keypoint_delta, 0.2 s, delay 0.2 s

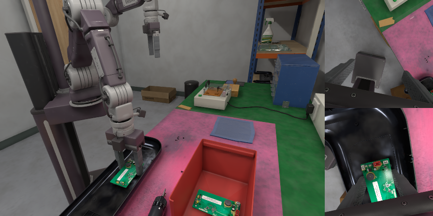R -134 413 454, 0 100 0, 91 0 -41, 60. L -48 103 926, 0 100 0, 29 0 -96, 110. Camera 1189, -3 40 91, 100 6 0

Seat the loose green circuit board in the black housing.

R500502500486499506514500494 L500500500500500501500500501
